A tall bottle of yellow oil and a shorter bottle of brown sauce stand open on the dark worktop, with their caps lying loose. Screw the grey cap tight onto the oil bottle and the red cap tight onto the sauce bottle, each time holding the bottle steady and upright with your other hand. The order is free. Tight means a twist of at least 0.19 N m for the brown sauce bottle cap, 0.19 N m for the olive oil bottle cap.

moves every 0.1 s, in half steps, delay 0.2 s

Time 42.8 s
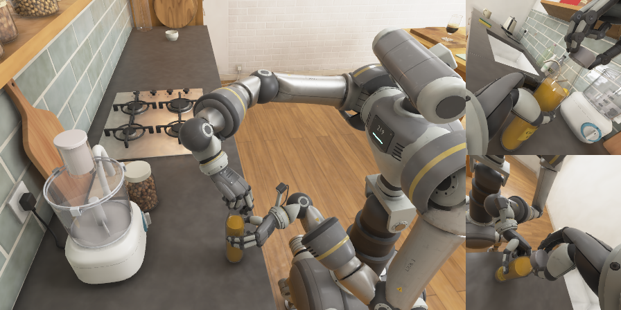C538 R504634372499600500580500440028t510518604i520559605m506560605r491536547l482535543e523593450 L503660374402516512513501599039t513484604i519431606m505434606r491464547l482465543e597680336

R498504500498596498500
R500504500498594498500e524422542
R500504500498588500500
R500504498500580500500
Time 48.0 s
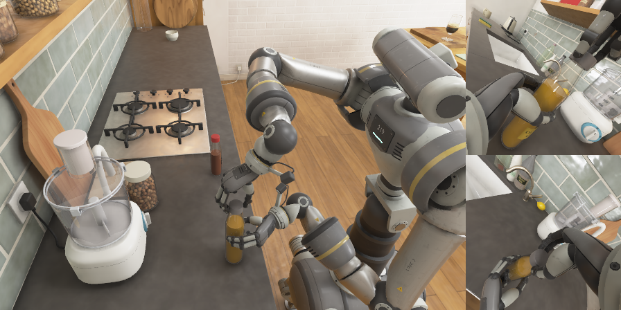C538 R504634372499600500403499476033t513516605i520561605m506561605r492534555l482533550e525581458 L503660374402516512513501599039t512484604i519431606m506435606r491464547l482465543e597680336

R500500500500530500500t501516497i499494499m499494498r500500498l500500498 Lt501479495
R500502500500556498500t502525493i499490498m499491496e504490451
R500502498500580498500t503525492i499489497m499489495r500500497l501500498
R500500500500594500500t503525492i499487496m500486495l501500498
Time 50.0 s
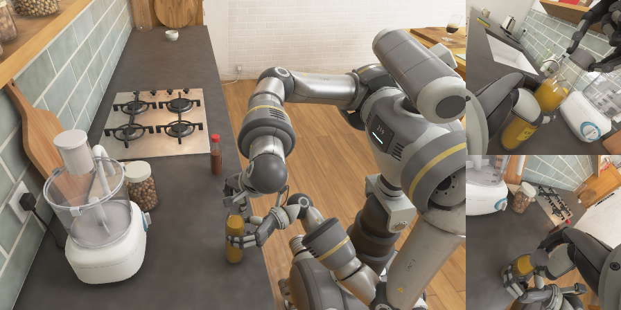C538 R504635373500600500460500592026t507520604i521558605m504558605r492535547l482535543e530583427 L503660374402516514514501599037t513485604i519434606m506436606r491464547l482465543e597680335

hold
hold
R500500500498500500500t512518496i498492498m500491497 Lt501482496i500502500m499513496
R500500500498494500500t499500500i500499500m500499500 Lt499500500i500501500m500501500
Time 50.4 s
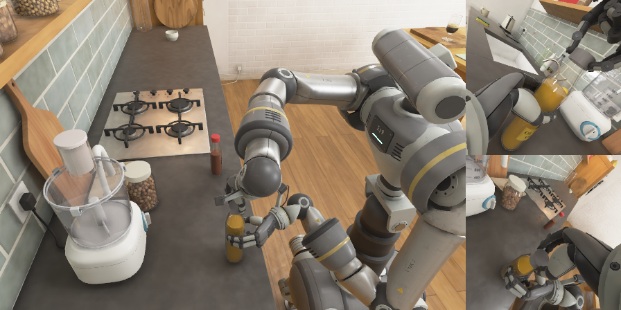C538 R504635373499600500470500596025t505520604i521557605m505558605r491536547l482535543e531583425 L503660374402517514514501599037t513485605i520434606m506436607r491463547l482465543e597680335

R500500500500484498500t500499500i500501500m500501500 Lt500501500i500499500m500499500
R500500500500474498500
R500500500500472500500t502500500i500501500m500501500e492506521 Lt500500499i500499500m500499500
R500500500500474500500t501500500i500501500m500501500 Lt500500499i500498500
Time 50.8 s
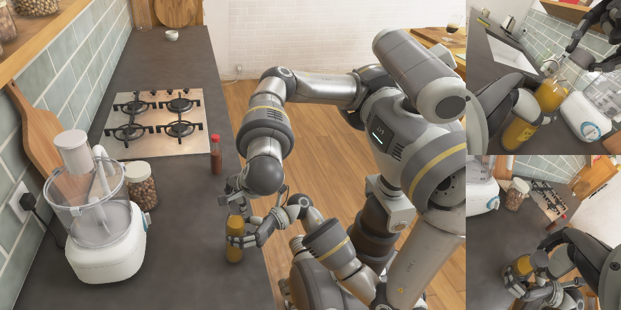C538 R504635373500600500464500593028t503518604i522558605m505559605r491536547l482535543e530582427 L503660373402516513514501599040t513487605i520434606m506435607r491464547l482465543e597680335

R500500500500480500500t501496500i500505500m500505500 Lt500504500i500495500m500495499
R500496500500486500500t505491500i499509500m500509500r500498502l501498502 Lt499507500i500493499m500493498r500500501l500500502
R500490500500486500500t506490500i499511500m500510500r500498505l500498505 Lt499510500i500492499m499491499r500502505l500501503
R500480500500482500500t505491500i499511500m500510500l500499503 L504500500t500509500i500491499m499491499r500501504l501502505
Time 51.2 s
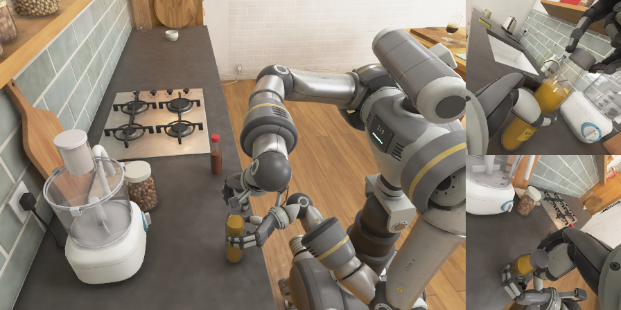C538 R504635373500600500447500584032t505517604i522561605m505561605r491536547l482535543e529582430 L503660373402516512513501599044t513489604i520431606m506433607r491464547l482465543e597680336

R502468502500474500500t503495501i499506500m501508500l500500502 L514498499t500509500i500490500m500491500r501503504l500501503
R506458503500464500500i499502500r500500502l501500501 L528494496i500494500m500493500r501502503
R515450513500454500500m501500500e510440543 L544490494t500504500i500498500r500501503l500500501
R524444520500448500500t501500500m500498500r500500502l500500501e513430557 L558490493i500501500l501501503e534502481
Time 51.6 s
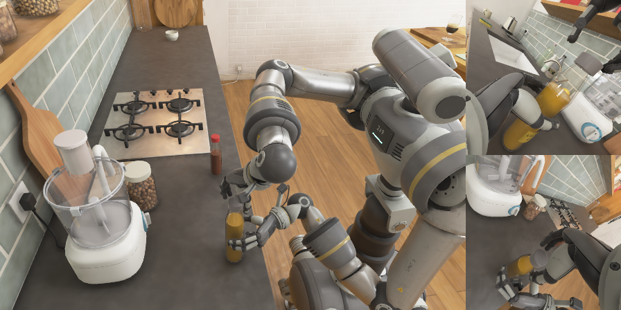C538 R504630373500600500435500576055t511506604i520573605m505574605r491534551l482533546e529579433 L504660373402516512513501599067t513500604i520419605m505422605r491466552l482467547e598681336

R534444527500448500500l500500501e510446567 L572486492r500499502e542500478
R537452529500452500500r500500502l500500501 L580484493l500500501e550500478
R528464524500464500500l501500501 L580482491e550498480
R519478516500476500500r500500502l501500501 L574482492e547498482
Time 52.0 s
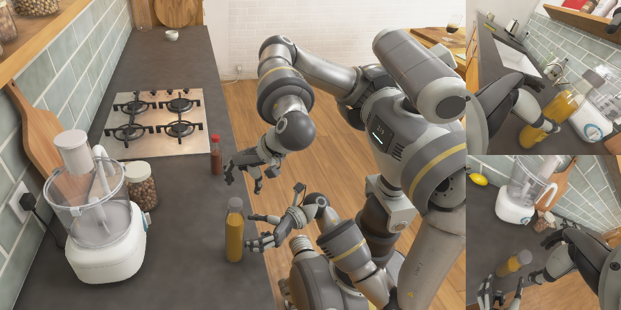C538 R510619377500600500412500547056t512505605i520573605m506574605r491534553l482533548e531567445 L516658372402516513513501599074t513504604i520418605m505418606r492467555l482467550e605681332

R511490507500488500500l500500502 L554486493e537498489
L534492495e524498494
R498500500l500500501 L516496497e512498497
R498500500 L506500499e504500500
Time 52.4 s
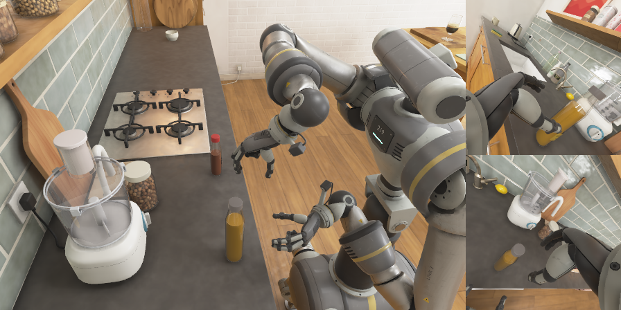C538 R514613380499600500404500528056t512505605i520573605m506574605r491534555l482533549e532564453 L532654370402516513513501599074t513504604i520418605m505418606r492466556l482467550e615681328

Le498500500
hold
hold
hold
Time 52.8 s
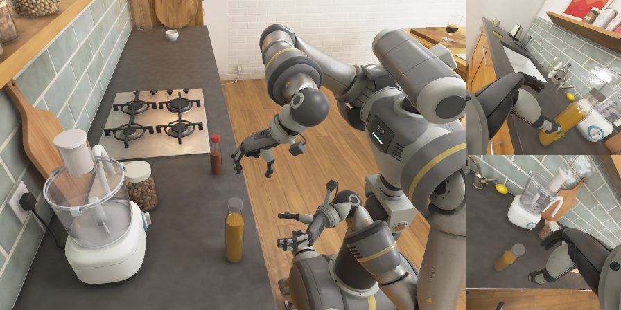C538 R514613380500600500404500528056t512505605i520573605m506574605r491534556l482533550e532564453 L534654370402516512513501599074t513504604i520418605m505418606r492466556l482467550e617680327

hold
hold
hold
hold
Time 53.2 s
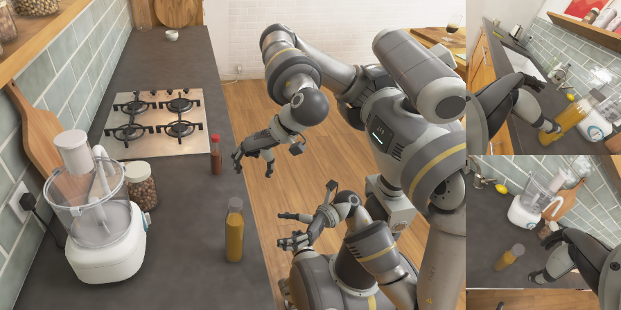C538 R514613380500600500404500529056t512505605i520573605m506574605r491534556l482533550e532564453 L534654370402516512513501599074t513504604i520418605m505418606r492466556l482467550e617680327

hold
hold
hold
hold
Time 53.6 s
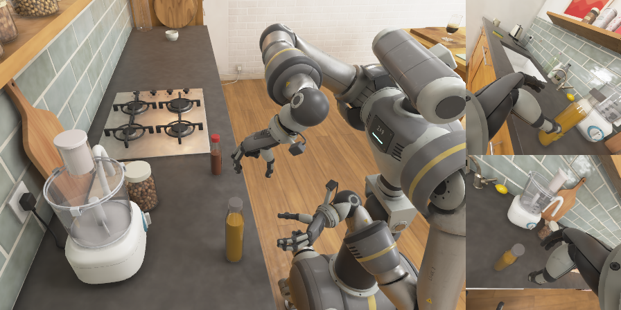C538 R514613380500600500404500529056t512505605i520573605m506574605r491534556l482533550e532564453 L534654370402516512513501599074t513504604i520418605m505418606r492466556l482467550e617680327

hold
hold
hold
hold
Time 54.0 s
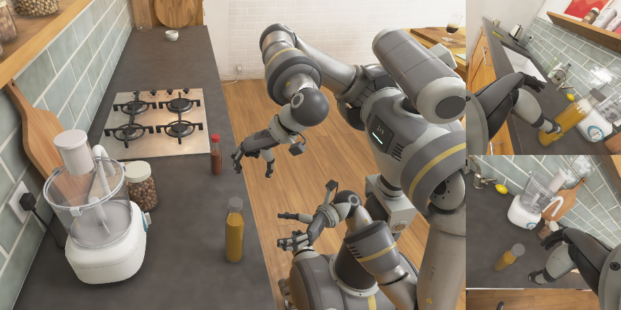C538 R514613380500600500404500529056t512505605i520573605m506574605r491534556l482533550e532564453 L534654370402516512513501599074t513504604i520418605m505418606r492466556l482467550e617680327

done
